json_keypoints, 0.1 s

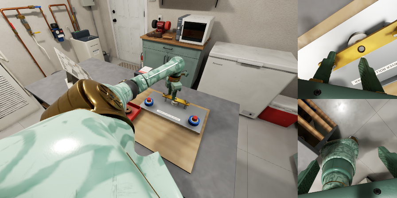R 375 -171 163, 0 0 -100, 0 -100 0, 110. L 464 524 83, 0 0 -100, -19 -98 0, 44. Base. Head 64 42. Camera 85 75 576, 32 66 -68, 90 -44 0
{"right": {"points": [374.8, -171.3, 283.2, 374.6, -106.4, 163.1, 374.6, -236.4, 163.2]}, "left": {"points": [463.9, 524.2, 202.6, 457.8, 492.1, 82.7, 470.0, 555.2, 82.4]}, "base": [0.0, 0.0, 0.000], "head": [1.115, 0.741]}

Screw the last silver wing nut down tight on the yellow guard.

{"right": {"points": [374.1, -171.6, 283.4, 374.1, -106.6, 163.4, 374.0, -236.6, 163.4]}, "left": {"points": [439.2, 512.5, 203.0, 433.6, 480.3, 83.2, 445.7, 542.9, 82.8]}, "base": [0.0, -0.1, 0.000]}
